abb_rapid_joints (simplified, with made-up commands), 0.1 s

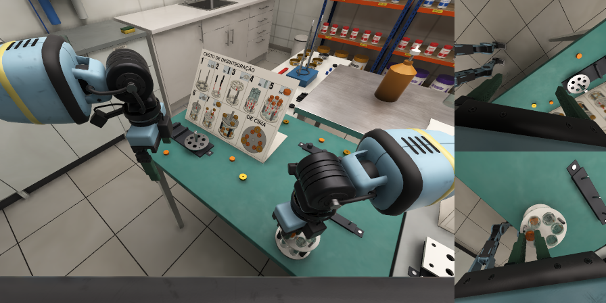R joints 101 42 -105 134 -102 79 -106, 301 -153 92, 0 0 -100, 33 -94 0, 19. L joints 114 39 -100 107 -83 84 -24, 445 165 195, 1 -1 -100, 100 -1 1, 110. Torso joints 497. Base. Head 0 47. Camera 121 0 561, 68 0 -73, 0 -100 0
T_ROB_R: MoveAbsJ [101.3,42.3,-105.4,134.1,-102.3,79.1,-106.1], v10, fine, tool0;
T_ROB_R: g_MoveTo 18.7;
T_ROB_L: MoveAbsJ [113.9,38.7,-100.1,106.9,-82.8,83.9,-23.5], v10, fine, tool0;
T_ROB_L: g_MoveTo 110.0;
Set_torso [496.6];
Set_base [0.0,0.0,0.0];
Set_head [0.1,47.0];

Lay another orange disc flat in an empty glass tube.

T_ROB_R: g_MoveTo 0.0;
Set_base [0.0,0.1,0.0];
